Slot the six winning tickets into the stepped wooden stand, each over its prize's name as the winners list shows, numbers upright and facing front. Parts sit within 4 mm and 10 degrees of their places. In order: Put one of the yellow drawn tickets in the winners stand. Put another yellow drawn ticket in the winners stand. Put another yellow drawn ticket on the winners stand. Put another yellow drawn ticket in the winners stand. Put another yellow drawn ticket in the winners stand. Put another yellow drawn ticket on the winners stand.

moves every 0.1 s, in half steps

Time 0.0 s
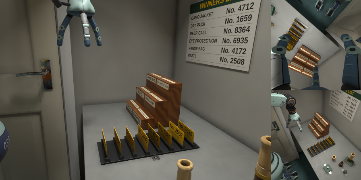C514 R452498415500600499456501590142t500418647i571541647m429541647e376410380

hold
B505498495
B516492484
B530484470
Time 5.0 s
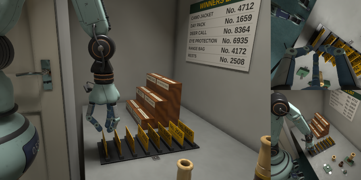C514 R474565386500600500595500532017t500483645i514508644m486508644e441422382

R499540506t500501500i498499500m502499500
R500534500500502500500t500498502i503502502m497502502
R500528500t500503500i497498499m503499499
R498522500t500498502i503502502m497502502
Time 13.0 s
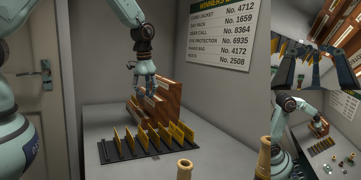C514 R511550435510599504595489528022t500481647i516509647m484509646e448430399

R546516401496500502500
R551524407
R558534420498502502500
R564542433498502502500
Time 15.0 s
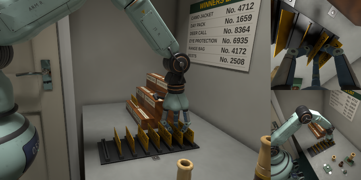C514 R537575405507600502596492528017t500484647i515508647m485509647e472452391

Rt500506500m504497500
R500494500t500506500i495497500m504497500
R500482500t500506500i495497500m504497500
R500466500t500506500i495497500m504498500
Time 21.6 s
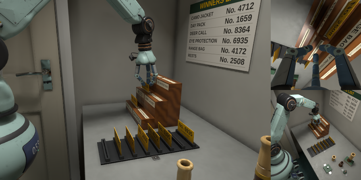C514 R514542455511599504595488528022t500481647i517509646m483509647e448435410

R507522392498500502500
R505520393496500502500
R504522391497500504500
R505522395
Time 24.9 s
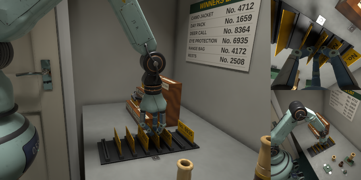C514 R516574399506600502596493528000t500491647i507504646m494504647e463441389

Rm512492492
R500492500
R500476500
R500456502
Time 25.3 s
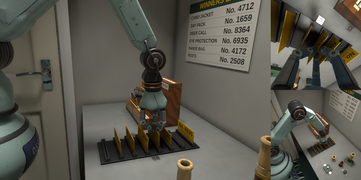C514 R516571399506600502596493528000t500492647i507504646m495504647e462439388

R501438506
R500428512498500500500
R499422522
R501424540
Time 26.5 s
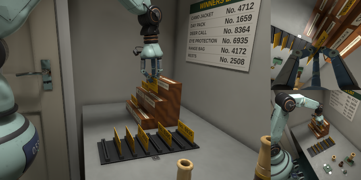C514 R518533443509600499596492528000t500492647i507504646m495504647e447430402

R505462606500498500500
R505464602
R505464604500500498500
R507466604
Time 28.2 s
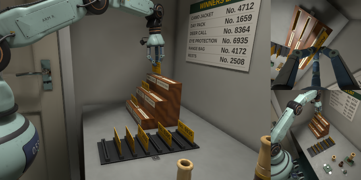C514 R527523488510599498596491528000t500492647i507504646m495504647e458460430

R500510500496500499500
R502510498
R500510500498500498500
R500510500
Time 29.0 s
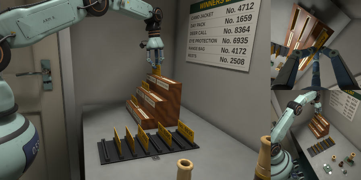C514 R527527488512599496595490528000t500492647i507504646m495504647e457461431

R500510498504500498500
R502510498505500495500
R501508496505498495500
R501510496506498497500
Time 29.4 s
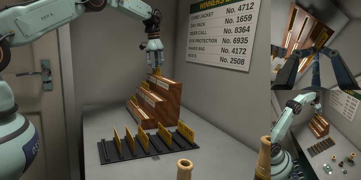C514 R527529488514599499595487528000t500492647i507504646m495504647e456457429

R502508498
R502506500502500500500
R500506500
R500502500
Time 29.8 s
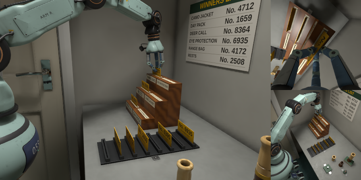C514 R528531487515599501595486528000t500492646i507504646m495504647e456456428

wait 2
Rt500507497i493495496m509494495
R500498500t500502499i497498499m503498499
R500496500t500499500i501501500m499501500
R500492500t500497500i503501500m497501500
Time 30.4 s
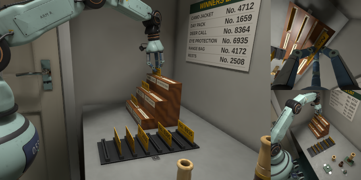C514 R528530487515599501595486528002t500490647i507505647m494505648e456456428

R498480500t500495499i504502499m496502499
R498466498t500490499i507504500m490505499
R495458491t500492500i507504501
R492458481m493503500
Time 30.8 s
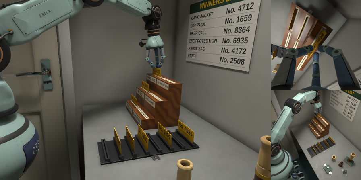C514 R527523487515599501595485528017t500482646i514508646m487509646e455453427

R487482463t500499500i503501500
R483508444500502502500
R478528424
R475536410500500502500
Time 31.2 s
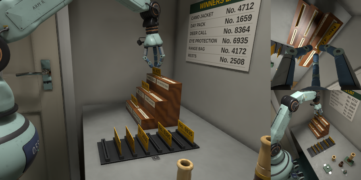C514 R523524475514599501595486527022t500481646i516509646m484510647e451442418

R472540403500500504500
R472542403
R469544401499500504500
R469542401
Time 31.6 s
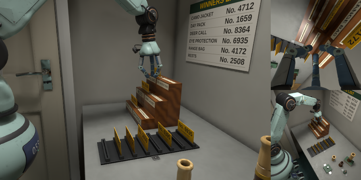C514 R517533453512599502595488528022t500481646i516509646m483510647e447432407

R471542399
R471544399500500504500
R472542403
R472542403499500504500
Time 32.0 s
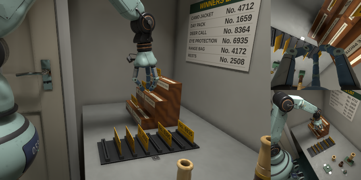C514 R511543431510599503595490528022t500481646i516509646m483510647e444427398

R472542403
R472542403498500502500
R472544403
R476548406499500504500
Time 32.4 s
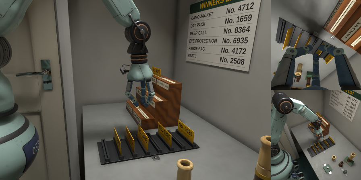C514 R504553409508600502596491528022t500481646i516509646m483510647e444425390

R490554421
R504560439
R516558466
R523552487
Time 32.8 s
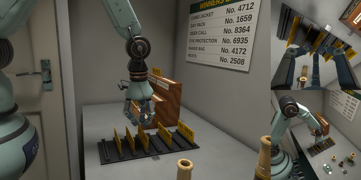C514 R504565396506600502596493528022t500481646i516509646m483510647e452431387

R516544498
R504536500
R496528499
R494522499
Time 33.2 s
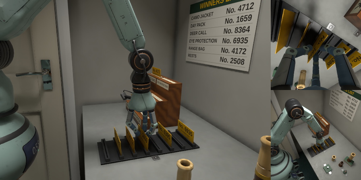C514 R506573396506600502596493528022t500481646i516509646m483510647e459436387

R498512500
hold
hold
R500500500
Rt500504500i496498500m504498500
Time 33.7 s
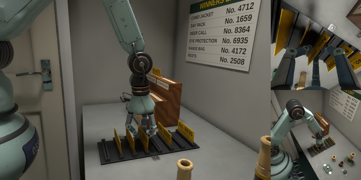C514 R506575396507600502596493528022t500481646i516509646m484510647e460437388

hold
Rt500504500i496498500m504497500
Rt500504500i496498500m504497500
Rt500504500i496498500m504497500
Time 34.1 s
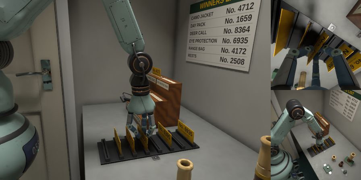C514 R506575396507600502596493528011t500486646i512507647m488506647e460437388

Rt500504500i496497500m505498500
Rt500504500i496497500m505498500
Rt500504500i496497500m505497500
Rt500501500i495497500m505497500
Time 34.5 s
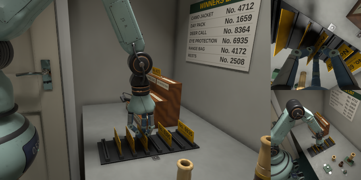C514 R506575396507600502596493528003t500490647i508505647m493505647e460437388

Rt500501499i498499498m502498498
Rt500505498i494497496m506496496
Rt500508496i490495493m510494493
R500498500t500509496i489494493m511493493
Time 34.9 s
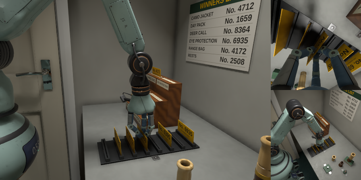C514 R506575396507600502596493528000t500491646i507504646m494504647e460437388

R498486500
R498472500
R499456508t500508496
R498448518
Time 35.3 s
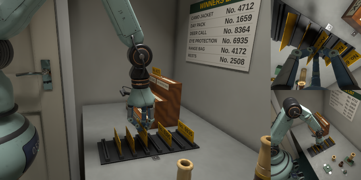C514 R505569396507600502596493528000t500491646i506504646m494504646e456433387

R495454543500500498500
R492470565498502498500
R490480584
R492484596498500498500
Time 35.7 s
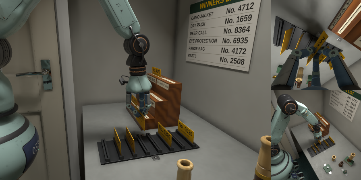C514 R504561412508600500596492527000t500491646i506504646m494504646e450430392

R490484600
R490484600500500498500
R494488599
R500492593498500500500
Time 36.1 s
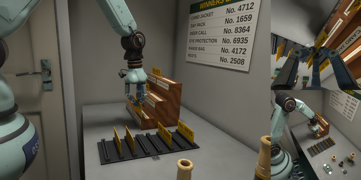C514 R502558434510600499596491527000t500491646i506504646m494504646e447431402

R512502581498500500500
R524512562
R527516535
R522514515
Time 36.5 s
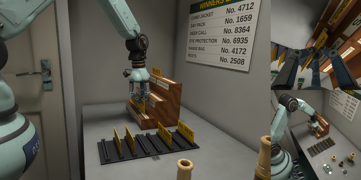C514 R507560445509600498596492527000t500491646i506504646m494504646e450437410

R513510504
hold
hold
hold
hold
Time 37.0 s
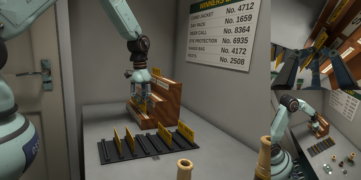C514 R508561446510600498596491527000t500491646i506504646m494504646e452438410

R500502500500500498500
R500506500500498496500
R500508500
R502510500500498498500
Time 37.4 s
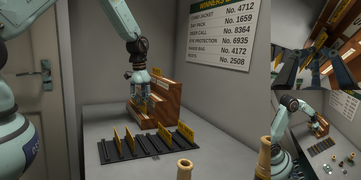C514 R508562446512599498595489528000t500491646i506504646m494504646e452438411

R502510500
R502510500
R500508502
R499506504
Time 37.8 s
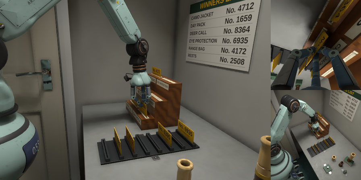C514 R508564446512599498595489529000t500491646i506504646m494504646e453439411

R499506506502500498500
R500508502
R502510498504500498500
R504510498
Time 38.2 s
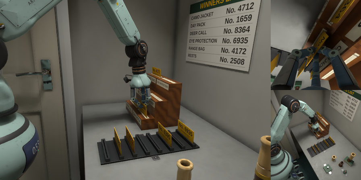C514 R508566446514599500595487529000t500491646i506504646m494504646e453440412

R502510498504500500500
R502510498506500497500
R502508498
R500506498502500500500
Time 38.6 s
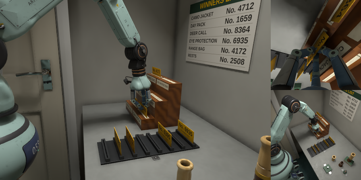C514 R508568446515599503595485528000t500491646i506504646m494504646e454440411

R500506498
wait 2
R500500500
hold
Rt500504498i495497497m505497497
R500498500t500501500i499500500m501500500
R500496500t500498500i502501500m498501500
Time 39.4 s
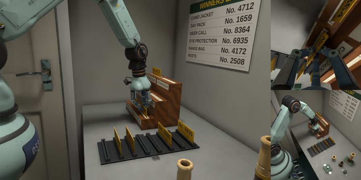C514 R508568446514599503595485528001t500491646i507504646m494504647e454440411

R500494500t500496500i504502500m496502500
R500488500t500490500i508504500m491505500
R498476500t500490500i508504500m491504500
R498462496t500495500
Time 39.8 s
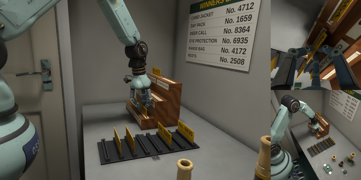C514 R508565446514599503595485528017t500482647i513508646m487508647e453439410

R495450489
R490456471500500502500
R488476449
R483492426499500504500
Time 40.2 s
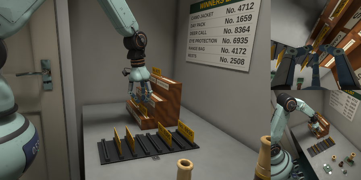C514 R506557439514599503595486528022t500481647i516509646m484509647e448432404

R479500410499500504500
R478504402499500504500
R477504398499500504500
R475506398499502506500
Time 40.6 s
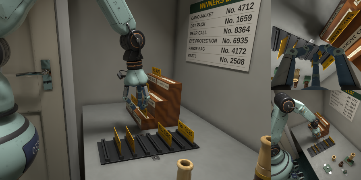C514 R501558418511599503595489528022t500481647i516509646m484509647e446427395

R475506400
R478514408499500504500
R482526418
R486540439498500502500
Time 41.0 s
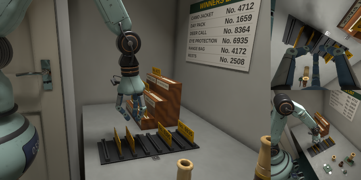C514 R496561398508600503596492528022t500481647i516509646m484509647e446426387

R491548463
R496546482
R497538494
R498532498
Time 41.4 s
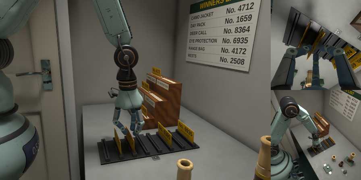C514 R495571393507600503596493528022t500481647i516509646m484509647e453431386

R498526500
R500516500
R498508500
hold
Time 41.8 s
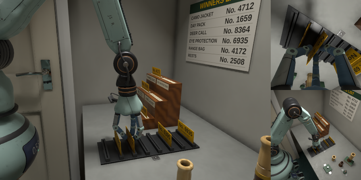C514 R495575393507600502596493528022t500481647i516509646m484509647e456433386

R500500500
hold
Rt500505500i496498500m505497500
hold
Rt500505500i496498500m505497500
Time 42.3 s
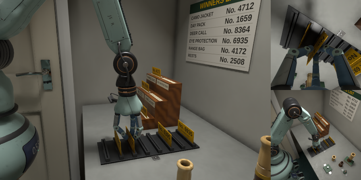C514 R495575393507600502596493528014t500485647i513508646m487507647e456433386

Rt500505500i496497500m505497500
Rt500505500i496497500m505497500
Rt500505500i496497500m505497500
Rt500505500i496498500m506497499
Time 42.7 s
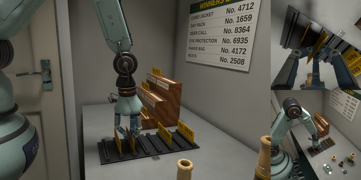C514 R495575393507600502596493528005t500490647i510505647m492505647e456433386

Rt500500499i495498500m501499499
Rt500499499i495497500
Rt500504498i498498498m504497498
Rt500508498i494496496m509495496
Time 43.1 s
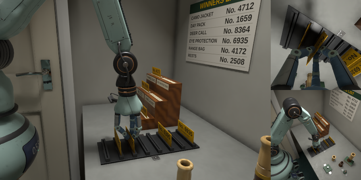C514 R495575393507600502596493528002t500490647i507504647m493504647e456433386

Rt500511496i491494493m513493493
R500492500t500510495i489493492m512492492
R500478500
R500460504t500510495i490494493
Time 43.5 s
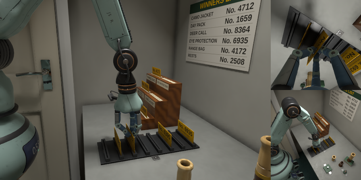C514 R495571393507600502596493528000t500492647i506504646m495504647e454432386

R504442514
R510438533
R521446558498500500500
R528456577498500498500
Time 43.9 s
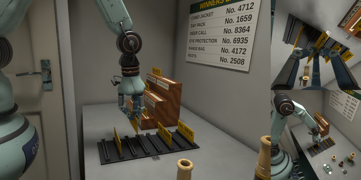C514 R498559402508600501596492528000t500492647i507504646m495504647e446426388

R531456589
R532458591500500498500
R534458591498500498500
R534458591498500498500
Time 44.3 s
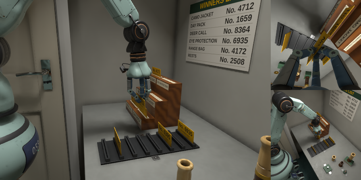C514 R505549422509600499596491528000t500492647i507504646m495504647e444426395

R534456593
R536458590500500498500
R537464588
R540476578500500498500
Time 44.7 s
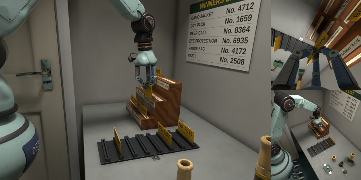C514 R513541441510599498596491528000t500492647i507504646m495504647e446430402

R546492565
R544504545
R533510524
R521510509
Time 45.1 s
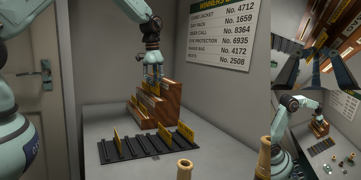C514 R522541450511599498596490528000t500492647i507504646m495504647e451437408

hold
R502500500502500498500
hold
hold
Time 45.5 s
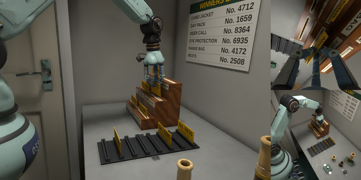C514 R522542450512599499595489528000t500492647i507504646m495504647e452437409

hold
R500502500
R498506500498498498500
R498510500
R500510498
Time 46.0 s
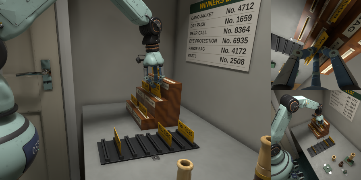C514 R522543450512599498595489529000t500492647i507504646m495504647e452438409

R502510498
R502510500
R500510502
R499508504
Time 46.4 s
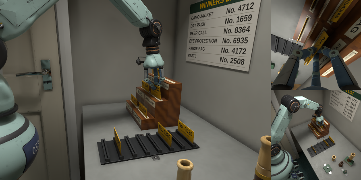C514 R522545450512599498595489529000t500492647i507504646m495504647e453439409

R499506504500500498500
R500508502
R502510500504500498500
R502510498506500497500
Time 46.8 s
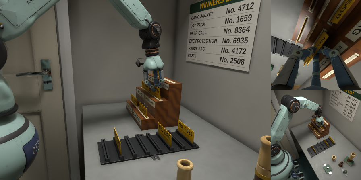C514 R522547450514599499595487529000t500492647i507505646m495504647e453439410

R501508496
R501510496504500500500
R502510500504500500500
R502506500
